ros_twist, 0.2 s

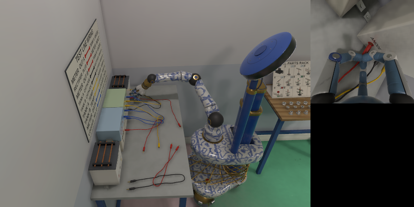R 666 -289 36, 62 -12 -78, 22 -92 32, 0, tips 0 -7 133, 7 3 131, -6 6 134. Base. Camera 473 1165 1134, 1 -78 -63, -100 1 -3

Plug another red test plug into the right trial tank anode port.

twist: {linear: {x: 0.023, y: 0.000, z: 0.001}, angular: {x: 0.00, y: -0.01, z: -0.01}}
gripper: {position: 0.000}
thumb: {thumb_x: 0.000, thumb_y: 0.002, thumb_z: -0.005}
index: {index_x: -0.003, index_y: -0.003, index_z: -0.005}
middle: {middle_x: 0.005, middle_y: -0.003, middle_z: -0.005}
cmd_vel: {linear: {x: 0.000, y: 0.000}, angular: {z: 0.00}}
